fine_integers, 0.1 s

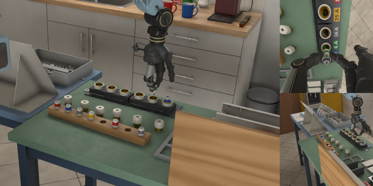R 875 -131 107, 4 0 -100, 100 2 4, 17, tips 0 -21 176, 30 95 176, 0 19 178, -30 94 176. Camera -410 -792 742, 79 45 -43, 51 -86 5
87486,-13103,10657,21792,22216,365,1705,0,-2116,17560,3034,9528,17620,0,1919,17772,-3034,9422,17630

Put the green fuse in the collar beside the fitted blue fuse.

87528,-12996,10138,21825,22245,480,250,0,-1480,17366,3034,9521,17629,0,1000,17468,-3034,9408,17634
